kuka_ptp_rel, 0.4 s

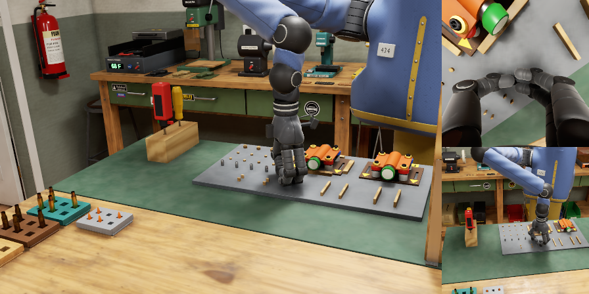R joints 111 16 -114 107 -68 14 114, 700 28 16, 0 0 -100, 43 90 0, 0, tips 0 -13 159, 15 8 160, -15 10 161. Torso joints 634. Camera 1516 794 515, -59 -74 -34, -77 64 -6

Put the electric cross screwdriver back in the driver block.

PTP_REL {A1 0.38, A2 0.08, A3 0.31, A4 -0.02, A5 -0.33, A6 0.46, A7 -0.08}
SET_thumb({thumb_x 0.0, thumb_y 3.0, thumb_z -0.2})
SET_index({index_x 0.0, index_y -3.4, index_z 0.2})
SET_middle({middle_x 0.0, middle_y -2.3, middle_z -0.1})
